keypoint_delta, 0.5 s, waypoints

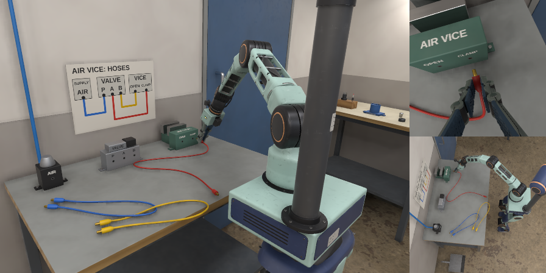R -7 482 1376, -33 88 35, 72 0 69, 15. Base. Camera 540, 0 32 95, 100 -1 0

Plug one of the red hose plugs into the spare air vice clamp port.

R472492525539517484518517463 B500500500
